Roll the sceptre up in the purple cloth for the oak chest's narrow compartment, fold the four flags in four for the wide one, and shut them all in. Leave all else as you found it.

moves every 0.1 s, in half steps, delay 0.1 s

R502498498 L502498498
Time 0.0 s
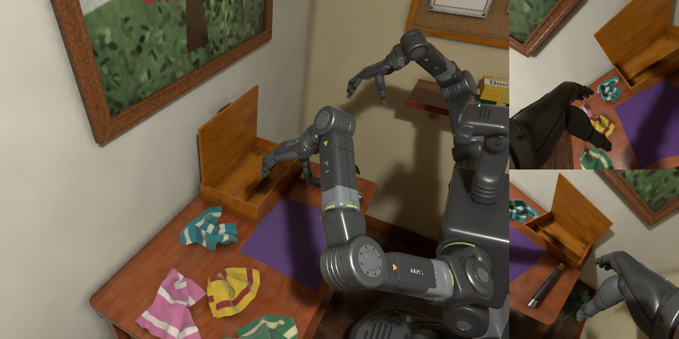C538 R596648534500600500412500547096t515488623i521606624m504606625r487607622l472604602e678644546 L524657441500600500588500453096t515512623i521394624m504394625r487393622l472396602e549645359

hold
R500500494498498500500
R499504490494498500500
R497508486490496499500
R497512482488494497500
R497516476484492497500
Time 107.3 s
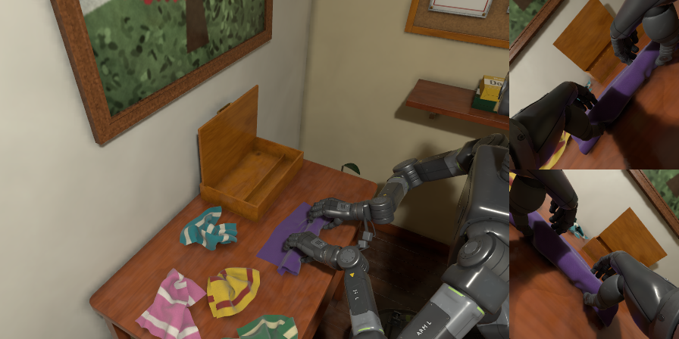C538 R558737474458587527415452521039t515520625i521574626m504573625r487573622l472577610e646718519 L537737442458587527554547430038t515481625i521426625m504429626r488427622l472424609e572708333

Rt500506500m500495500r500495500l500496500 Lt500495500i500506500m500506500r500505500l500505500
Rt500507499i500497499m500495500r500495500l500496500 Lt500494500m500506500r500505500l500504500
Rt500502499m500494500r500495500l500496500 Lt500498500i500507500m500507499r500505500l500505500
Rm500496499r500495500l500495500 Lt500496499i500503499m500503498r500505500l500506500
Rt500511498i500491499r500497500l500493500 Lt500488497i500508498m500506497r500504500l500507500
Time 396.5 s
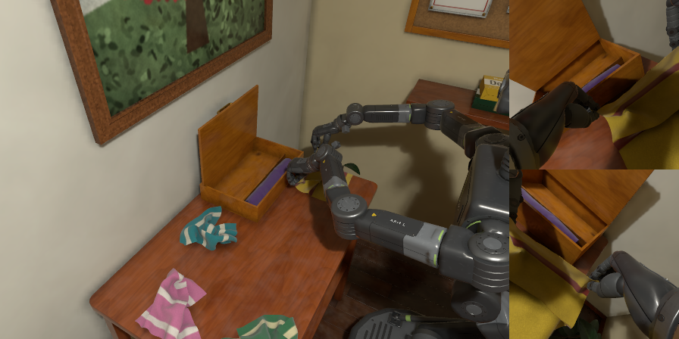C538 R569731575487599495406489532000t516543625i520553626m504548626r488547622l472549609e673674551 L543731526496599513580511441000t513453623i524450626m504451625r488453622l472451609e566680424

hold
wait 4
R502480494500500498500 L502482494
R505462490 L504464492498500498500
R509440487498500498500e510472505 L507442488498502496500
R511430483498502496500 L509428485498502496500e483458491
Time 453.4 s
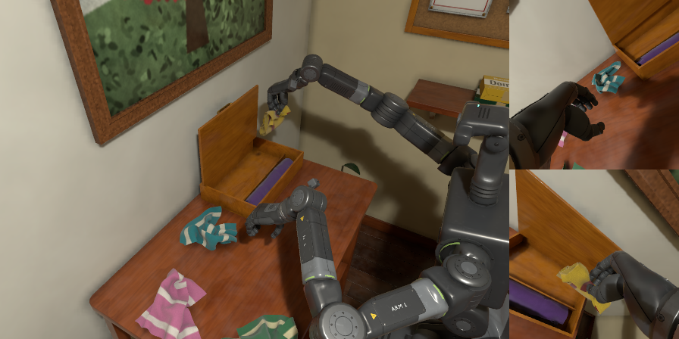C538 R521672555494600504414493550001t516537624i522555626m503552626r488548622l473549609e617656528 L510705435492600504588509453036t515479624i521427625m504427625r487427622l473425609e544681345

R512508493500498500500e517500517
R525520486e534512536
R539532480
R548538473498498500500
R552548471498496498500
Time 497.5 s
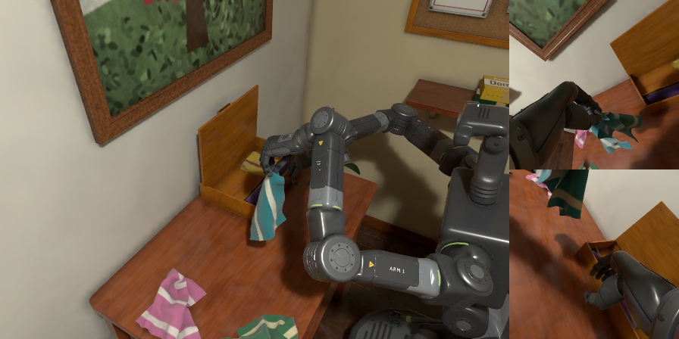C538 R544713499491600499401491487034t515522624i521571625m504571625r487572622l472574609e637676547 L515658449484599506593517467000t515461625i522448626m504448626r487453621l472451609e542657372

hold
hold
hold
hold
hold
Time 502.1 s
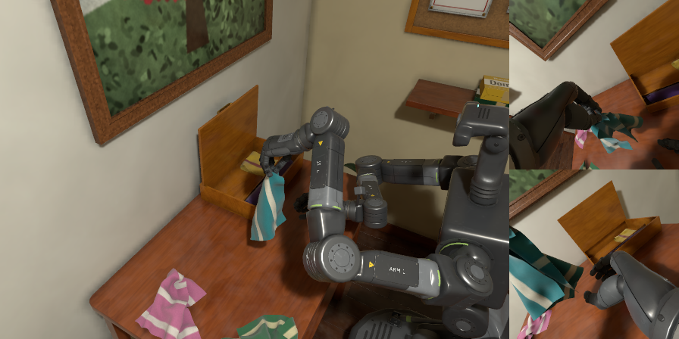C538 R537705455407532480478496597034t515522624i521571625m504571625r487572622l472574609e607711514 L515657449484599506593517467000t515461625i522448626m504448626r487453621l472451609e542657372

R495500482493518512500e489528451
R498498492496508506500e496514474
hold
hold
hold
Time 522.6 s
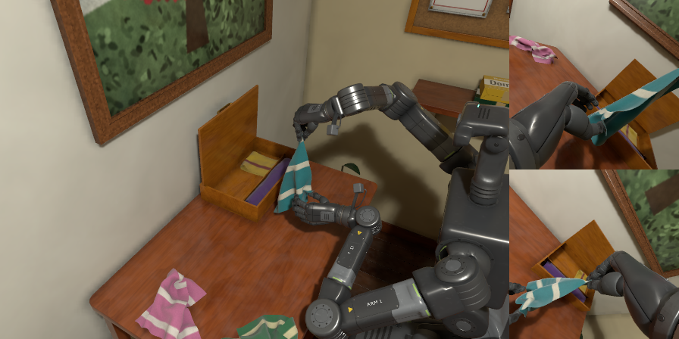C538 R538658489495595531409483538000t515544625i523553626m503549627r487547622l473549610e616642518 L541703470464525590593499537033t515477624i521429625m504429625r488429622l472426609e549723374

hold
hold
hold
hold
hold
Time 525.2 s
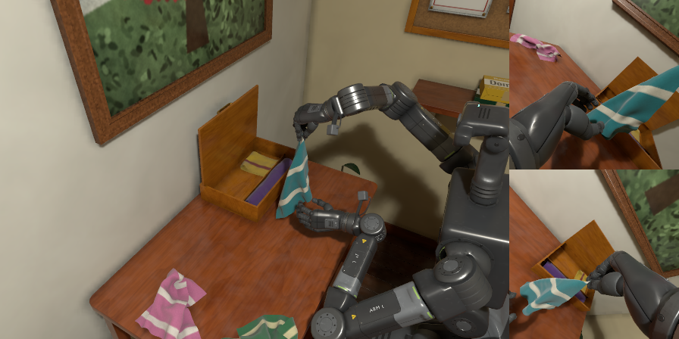C538 R538658489495595531409483538000t515544625i523553626m503549627r487547622l473549610e616642518 L545708467464524590593499537033t515477624i521429625m504429625r488429622l472426609e554730372

hold
hold
hold
hold
hold
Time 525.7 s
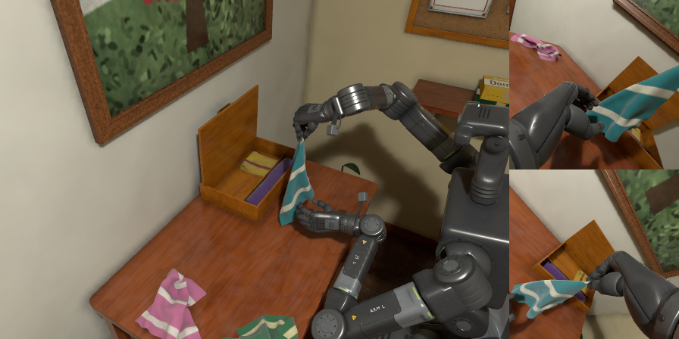C538 R538658489495595530409483538000t515544625i523553626m503549627r487547622l473549610e616642518 L545709467464525590593499537033t515477624i521429625m504429625r488429622l472426609e554730371

hold
hold
hold
hold
hold
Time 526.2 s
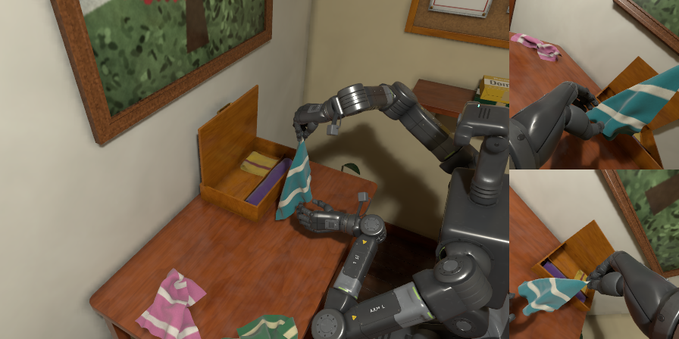C538 R538658489495595531409483538000t515544625i523553626m503549627r487547622l473549610e616642518 L545709467464525590593499537033t515477624i521429625m504429625r488429622l472426609e554730371

hold
hold
hold
hold
hold
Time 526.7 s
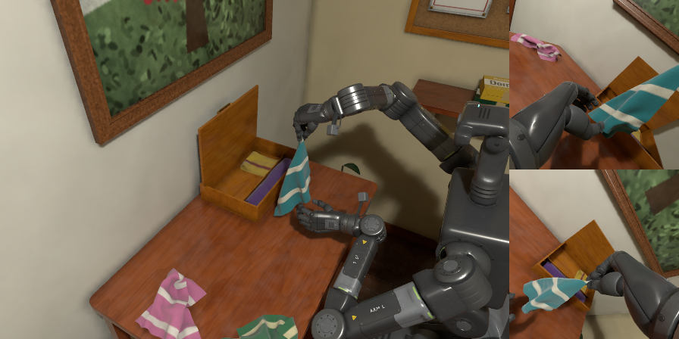C538 R538658489495595531409483538000t515544625i523553626m503549627r487547622l473549610e616642518 L545709467464525590593499537033t515477624i521429625m504429625r488429622l472426609e554730371

hold
hold
hold
hold
hold
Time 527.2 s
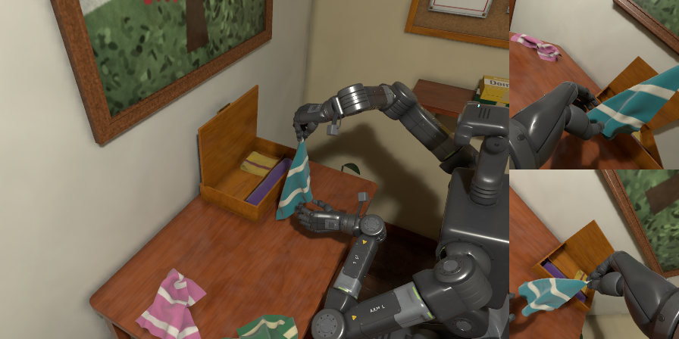C538 R538658489495595531409483538000t515544625i523553626m503549627r487547622l473549610e616642518 L545709467464525590593499537033t515477624i521429625m504429625r488429622l472426609e554730371

hold
hold
hold
hold
hold
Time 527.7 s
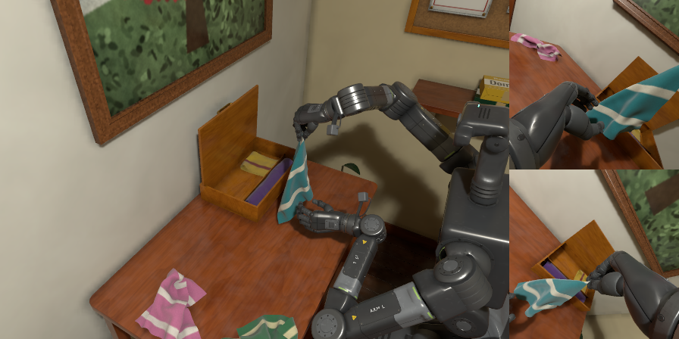C538 R538658489495595531409483538000t515544625i523553626m503549627r487547622l473549610e616642518 L545709467464525590593499537033t515477624i521429625m504429625r488429622l472426609e554730371

hold
hold
hold
hold
hold
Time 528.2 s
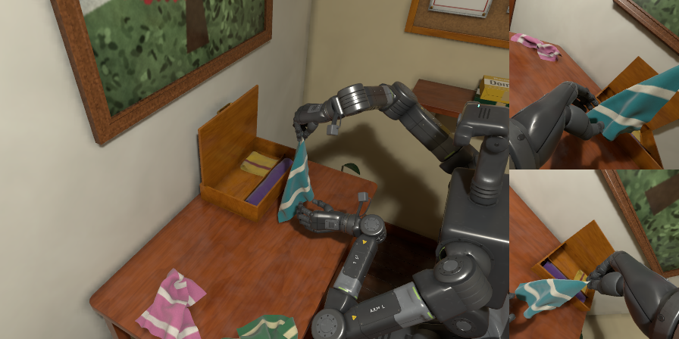C538 R538658489495595531409483538000t515544625i523553626m503549627r487547622l473549610e616642518 L545709467464525590593499537033t515477624i521429625m504429625r488429622l472426609e554730371

hold
hold
hold
hold
hold
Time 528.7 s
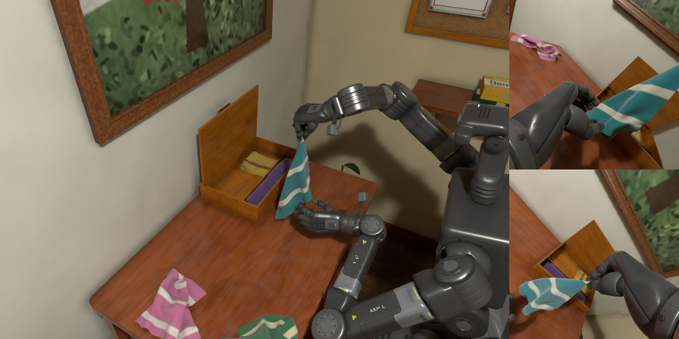C538 R538658489495595531409483538000t515544625i523553626m503549627r487547622l473549610e616642518 L545709467464525590593499537033t515477624i521429625m504429625r488429622l472426609e554730371

hold
hold
hold
hold
hold
R506498500500494500500 L502498494500504500500
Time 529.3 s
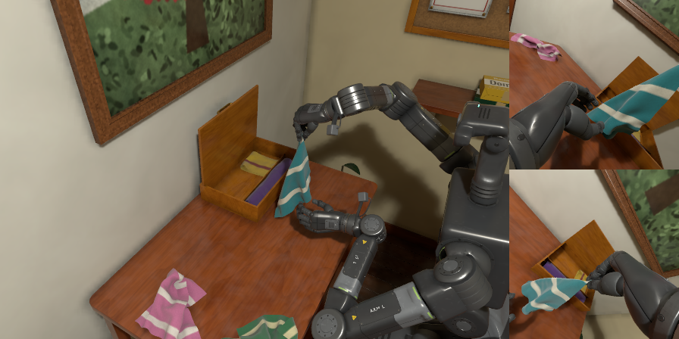C538 R538658489495595531409483538000t515544625i523553626m503549627r487547622l473549610e616642518 L545709467464525590593499537033t515477624i521429625m504429625r488429622l472426609e554730371

R508498500500488500500 L501496490500506500500
R510496501500480500500 L497496486500510500500
R512496501500474500500 L495494482500514500500
R512498501500472498500 L493494478500516500500
R514498501502472498500 L495494478500516500500
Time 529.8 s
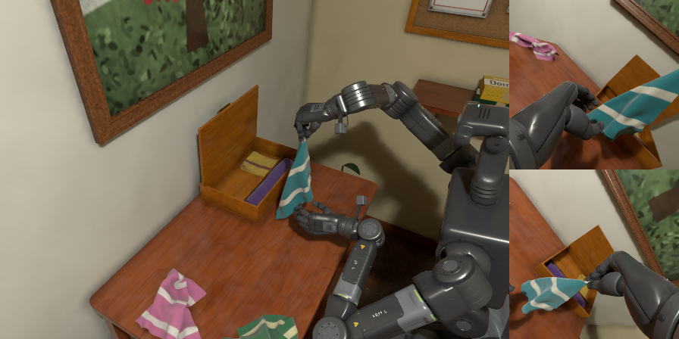C538 R539658489491595530405483526000t514544625i523553626m503549627r487547622l473549610e619644522 L544708465471525592595499530033t515477624i521429625m504429625r488429622l472426609e553728364

R514498501500474498500 L495496478502516502500
R514498501500474500500 L495496478500516502500
R512498501500472500500 L495494480500514500500
R512498501500472498500 L495494480500514500500e504464442
R514498501500472498500 L493494480500516500500
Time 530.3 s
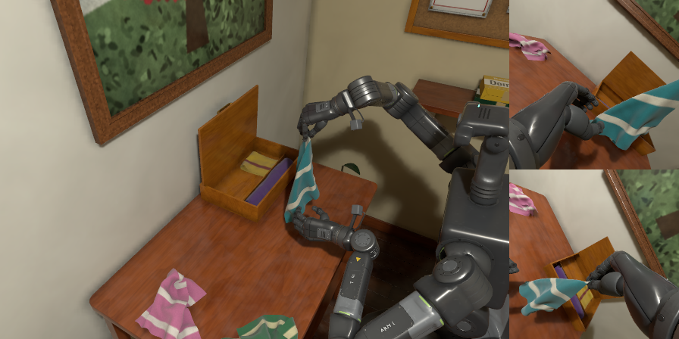C538 R542658489485595528401484501000t514544625i523552626m503549627r487547622l473549610e622648529 L543707459484524596599500517033t515477624i521429625m504429625r488429622l472426609e554722347

R514498501500472500500 L493494480500516500500
R514498501500472500500 L493496482500516500500
R512498501500472498500 L493496484500516500500
R512496501500474498500 L491494487500516500500
R512498499500474498500 L491494487500516500500
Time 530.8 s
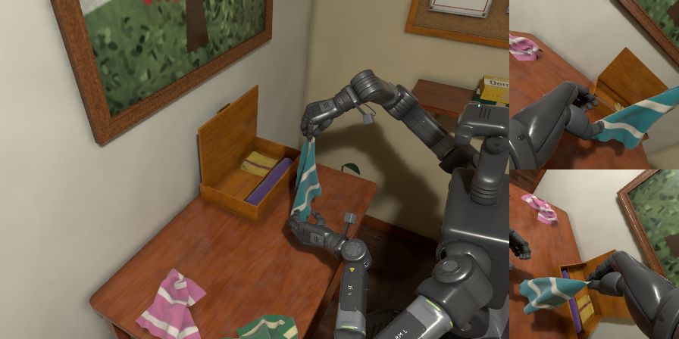C538 R545658489479595523404485476000t514544625i523552626m503549627r487547622l473549610e625652534 L541707454498524597600499502033t515477624i521429625m504429625r488429622l472426609e557713333

R514498499500472500500 L491496489500516500500
R514498499500472500500e511512513 L491496491500516500500
R512498499502472500500 L492496496500516502500
R512498501502472500500 L490496497500516502500
R512498499500474500500 L490496497500516500500
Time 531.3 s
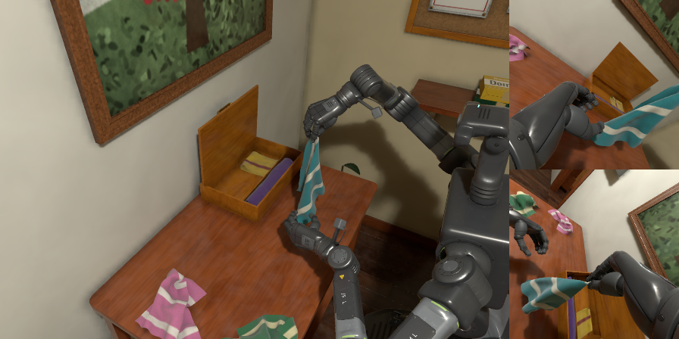C538 R547658488475595519413486452000t513544625i523551626m503550627r487547622l473549610e628656537 L539706452512524596599499487033t515477624i521429625m504429625r488429622l472426609e560705325

R512498499500474500500 L490498497500516500500
R512498497502472500500 L490498499500516500500
R510498499502474500500 L490496499500516500500
R508498500500484500500 L494494500
R506498500500494500500
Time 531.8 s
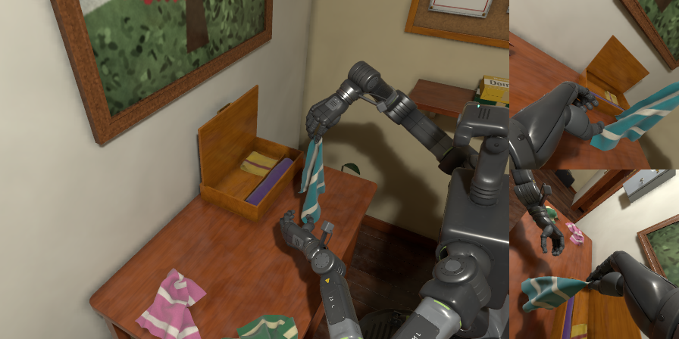C538 R549658488471595513427487433000t513544625i523551626m503550627r487547622l473549610e628660539 L536706451526524593596499473033t515477624i521429625m504429625r488429622l472426609e560700323

hold
hold
R502498500500498500500 L502498500500502500500
R506498498500488500500 L498500502498508500500
R510498497502478500500 L492498504498514500500
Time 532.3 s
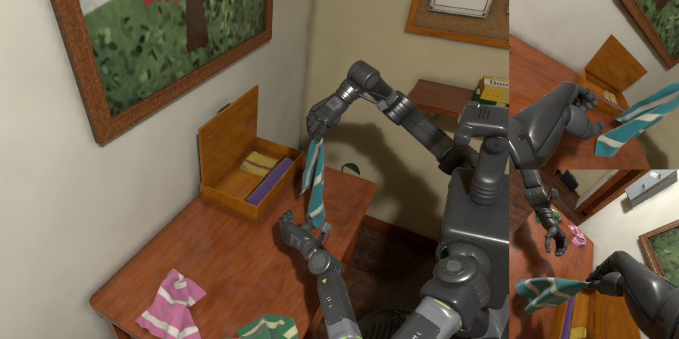C538 R550658488471595512429487430000t513544625i523551626m503550627r487547622l473549610e628660539 L536706451528524593596499471033t515477624i521429625m504429625r488429622l472426609e560699323

R510498499502474500500 L492496505500516500500
R510498499502474500500 L492496505502516500500
R510498497500474500500 L496498508500516500500
R510498497500476500500 L496496506500514500500
R510498499502478500500 L492494505500512500500
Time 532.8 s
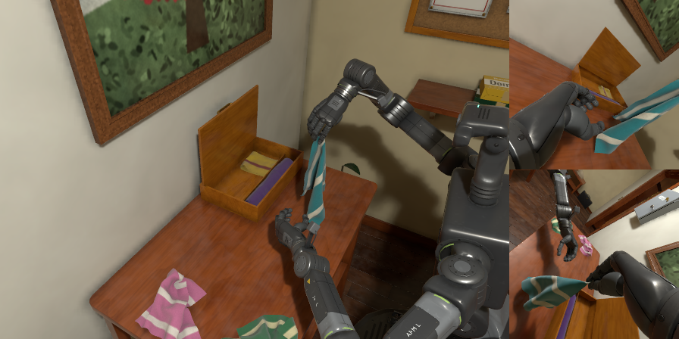C538 R551658486469595507446488416000t513544625i523551626m503550627r487547622l473549610e626663539 L534706452541524588591499458033t515477624i521429625m504429625r488429622l472426609e556688324

R510498499502476500500 L490496505500514502500
R510498497500474500500e492504496 L490496505500514502500
R508498496500472500500e490502493 L492498505498514500500
R508498496502472500500 L494498508498514500500
R510498497502472502500 L495496510498514502500e488472531
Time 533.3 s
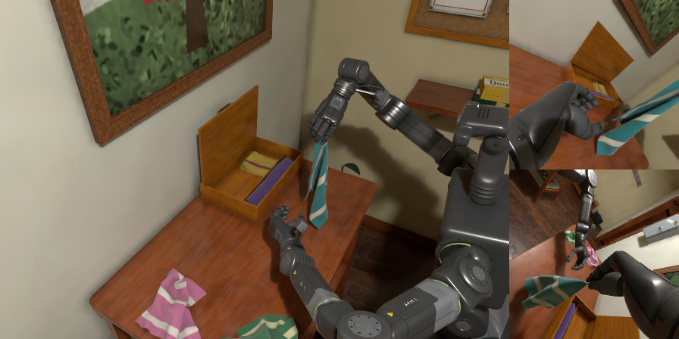C538 R553658485468595500467489406000t513544625i522550626m503551627r487547622l473549610e624664538 L531705453551523583585499447033t515477624i521429625m504429625r488429622l472426609e552667333

R510498497502472502500 L497498512498512500500e488488525
R508498496500472502500 L499496514500510500500
R508498496500474500500 L499496514500510500500
R508498496500474500500 L499498514500510500500e488494527
R508496496500472502500 L499496516500510500500e488498525
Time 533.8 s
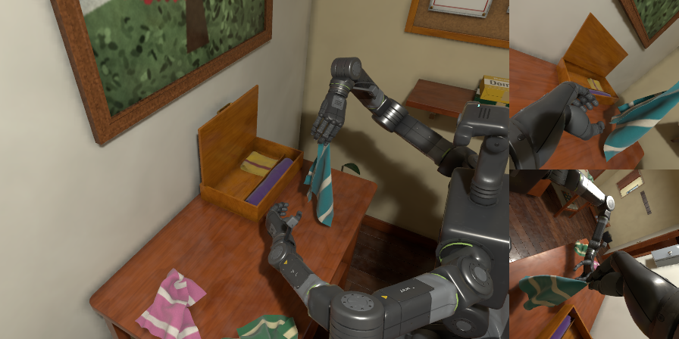C538 R555658484467594493492490401000t512544625i522550626m503551628r487547622l473549610e621665535 L530705456560524576579499438033t515477624i521429625m504429625r488429622l472426609e549662340

R506498496502472502500 L501496518500510500500e488500525
R506498496502472502500 L501494518500510500500e489502523
R506498494500472500500 L503496518500510500500
R506498496500474500500 L503496518500510500500
R506498496500474502500 L503496518500510502500e486502527
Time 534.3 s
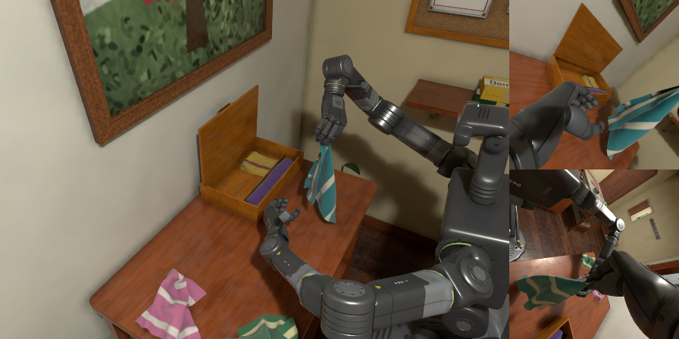C538 R556658483469594485517490402000t512544625i522550626m503551628r487547622l473549610e616665531 L530704460567524570572499431033t515477624i521429625m504429625r488429622l472426609e546662346

R506498496502472502500 L501496518500510502500e490510525
R506498494502472500500 L501496518500510500500e488508529
R506498494500476500500e493484486 L501494516500510500500e490504527
R506500498500480502500 L503496514500508500500
R506498500500486502500m502489494 L503496510
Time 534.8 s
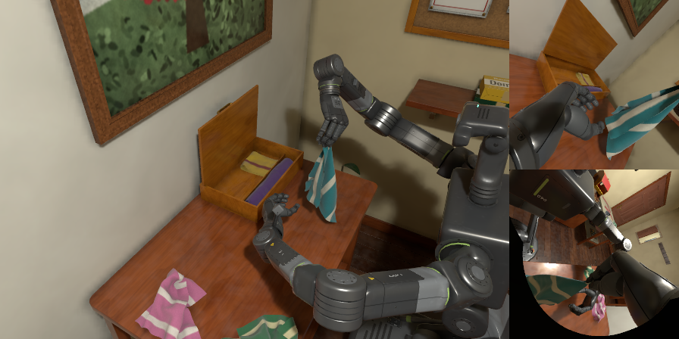C538 R557658481473594478540491409000t512544625i522550625m503551628r487547622l473549610e612663526 L530704465573524563565499424033t515477624i521429625m504429625r488429622l472426609e544663353

Re498492496
hold
hold
hold
hold
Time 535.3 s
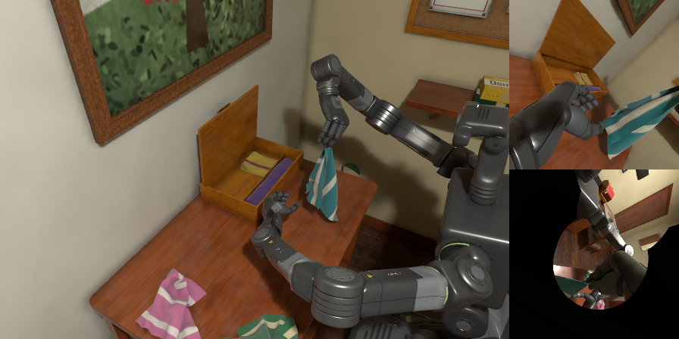C538 R557658481474594477546491412000t512544625i522549625m504552628r487547622l473549610e612662526 L530704466575524562564499423033t515477624i521429625m504429625r488429622l472426609e543663354

hold
hold
L502496500
hold
hold
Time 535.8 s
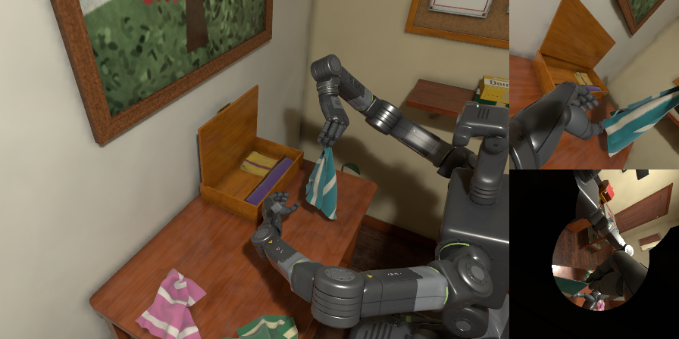C538 R557658481474594477546491412000t512544625i522549625m504552628r487547622l473549610e612662526 L530704466574524562564499423033t515477624i521429625m504429625r488429622l472426609e543663354

L506496504500498500500t500496500i500504500m500505500r500505500l500505500
L512496507500494500500
L517494511500490500500t500496500i500505500m500505500
L521492513500486500500i500501500m500500499
L521490515500486500500t501491498i500504499m500502499
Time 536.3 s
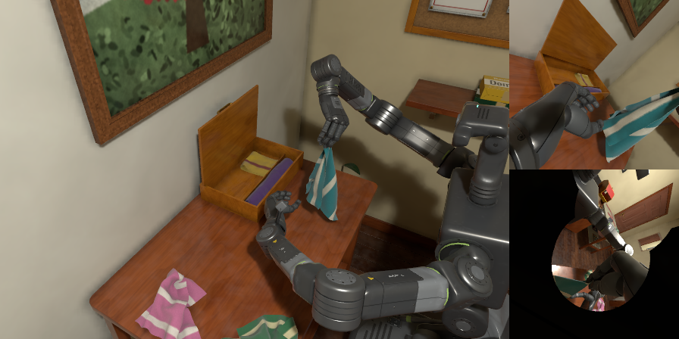C538 R557658481474594477546491412000t512544625i522549625m504552628r487547622l473549610e612662526 L532703468571524566568499427025t515473624i521434625m504434625r488433622l472431609e544663353

L521490515500486500500t500501500i500501500m500500501
L521492517500484502500t500494498i500504499m500502500
L523494515500484502500t499503502i500499501m500500501
L521496515500490500500t500497500i500501500m500501500
L521496517500494500500t500503501i500498500m500499500
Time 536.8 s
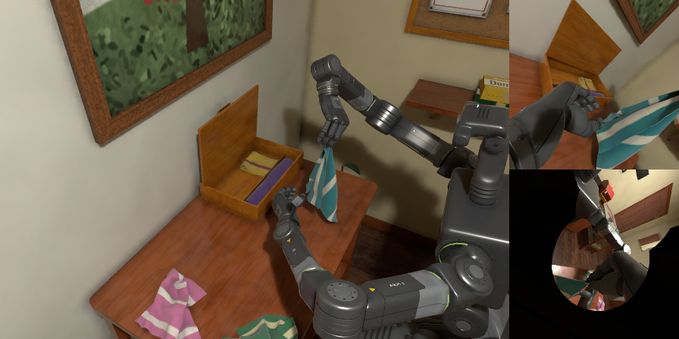C538 R557658481474594477546491412000t512544625i522549625m504552628r487547622l473549610e612662526 L537701472562524575577499437019t515470624i521436625m504434625r488434622l472431609e544668349

L519500519t500502500i500499500
L519502519
L519502519
L519504519
L517504519m500501500
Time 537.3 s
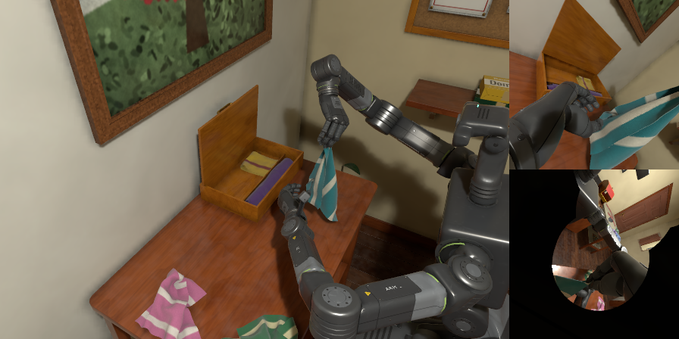C538 R557658481474594477546491412000t512544625i522549625m504552628r487547622l473549610e612662526 L541702477560524576578500438023t515472624i521434625m504434625r488434622l472431609e543673350

L517504519
L515502515
L511502511
hold
L504500502
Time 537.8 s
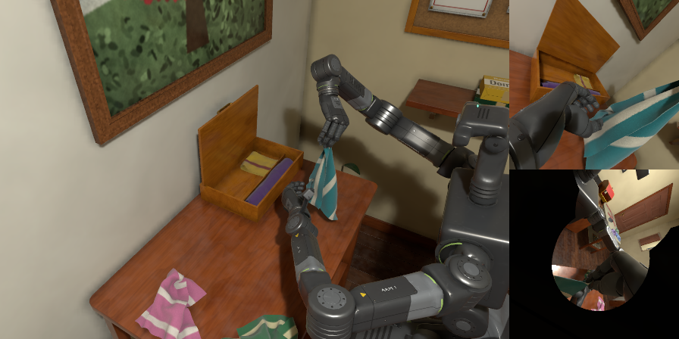C538 R557658481474594477546491412000t512544625i522549625m504552628r487547622l473549610e612662526 L544704481560524576578500438022t515472624i521434625m504435625r488434622l472431609e541678353

hold
hold
hold
hold
hold
